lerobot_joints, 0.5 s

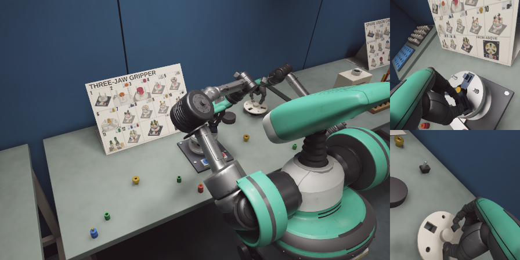R joints 69 39 -25 83 49 -86 6, 665 -299 77, 0 0 -100, 98 17 0, 25, tips 15 19 124, 15 74 125, 6 44 74, -10 40 67, -22 39 60. L joints 140 11 -112 92 99 -103 131, 518 44 145, 1 1 -100, -47 -88 -1, 2, tips 15 -35 124, 16 -57 126, 7 -45 63, -10 -43 55, -22 -42 51. Torso joints 163. Base. Camera -258 560 840, 69 -38 -62, -47 -88 2
{"right_j1.pos": 68.9, "right_j2.pos": 39.1, "right_j3.pos": -25.4, "right_j4.pos": 83.0, "right_j5.pos": 48.6, "right_j6.pos": -85.7, "right_j7.pos": 6.3, "right_grip.pos": 26, "right_thumb_x.pos": 15.2, "right_thumb_y.pos": 19.4, "right_thumb_z.pos": 124.4, "right_index_x.pos": 15.2, "right_index_y.pos": 74.4, "right_index_z.pos": 125.4, "right_middle_x.pos": 6.2, "right_middle_y.pos": 43.5, "right_middle_z.pos": 74.3, "right_ring_x.pos": -10.0, "right_ring_y.pos": 40.2, "right_ring_z.pos": 66.6, "right_little_x.pos": -21.6, "right_little_y.pos": 38.8, "right_little_z.pos": 59.9, "left_j1.pos": 140.5, "left_j2.pos": 11.4, "left_j3.pos": -112.2, "left_j4.pos": 91.6, "left_j5.pos": 98.6, "left_j6.pos": -103.1, "left_j7.pos": 130.8, "left_grip.pos": 2, "left_thumb_x.pos": 15.5, "left_thumb_y.pos": -34.6, "left_thumb_z.pos": 124.3, "left_index_x.pos": 15.8, "left_index_y.pos": -56.9, "left_index_z.pos": 125.8, "left_middle_x.pos": 6.7, "left_middle_y.pos": -45.4, "left_middle_z.pos": 63.1, "left_ring_x.pos": -10.4, "left_ring_y.pos": -43.4, "left_ring_z.pos": 55.4, "left_little_x.pos": -22.0, "left_little_y.pos": -42.1, "left_little_z.pos": 50.6, "t1.pos": 163.5, "forward.pos": 0.0, "left.pos": 0.0, "turn_left.pos": 0.0}

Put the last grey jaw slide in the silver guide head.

{"right_j1.pos": 68.9, "right_j2.pos": 39.1, "right_j3.pos": -25.4, "right_j4.pos": 83.0, "right_j5.pos": 48.6, "right_j6.pos": -85.7, "right_j7.pos": 6.3, "right_grip.pos": 26, "right_thumb_x.pos": 15.3, "right_thumb_y.pos": 19.5, "right_thumb_z.pos": 124.1, "right_index_x.pos": 15.1, "right_index_y.pos": 74.5, "right_index_z.pos": 125.5, "right_middle_x.pos": 6.2, "right_middle_y.pos": 43.4, "right_middle_z.pos": 74.3, "right_ring_x.pos": -10.0, "right_ring_y.pos": 40.3, "right_ring_z.pos": 66.8, "right_little_x.pos": -20.9, "right_little_y.pos": 38.8, "right_little_z.pos": 59.7, "left_j1.pos": 139.9, "left_j2.pos": 11.3, "left_j3.pos": -112.6, "left_j4.pos": 92.1, "left_j5.pos": 98.0, "left_j6.pos": -102.9, "left_j7.pos": 131.3, "left_grip.pos": 0, "left_thumb_x.pos": 17.4, "left_thumb_y.pos": -52.4, "left_thumb_z.pos": 118.3, "left_index_x.pos": 18.7, "left_index_y.pos": -39.7, "left_index_z.pos": 118.7, "left_middle_x.pos": 6.7, "left_middle_y.pos": -45.4, "left_middle_z.pos": 62.9, "left_ring_x.pos": -10.2, "left_ring_y.pos": -42.9, "left_ring_z.pos": 55.6, "left_little_x.pos": -21.4, "left_little_y.pos": -41.2, "left_little_z.pos": 50.8, "t1.pos": 163.5, "forward.pos": 0.1, "left.pos": 0.0, "turn_left.pos": 0.0}
